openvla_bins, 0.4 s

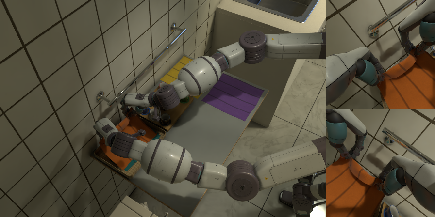R -162 20 1471, -33 48 81, -88 -48 -7, 0, tips 22 48 152, 30 67 154, 6 68 153. L -255 118 1382, -23 37 90, 64 76 -15, 0, tips 22 -50 152, 29 -69 154, 6 -68 153. Base. Camera 1278, -2 -63 -78

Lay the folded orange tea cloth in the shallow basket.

126 138 139 127 129 125 0 128 128 128 128 128 128 128 128 128 126 137 139 125 129 125 0 128 128 128 128 128 128 128 128 128 128 128 128
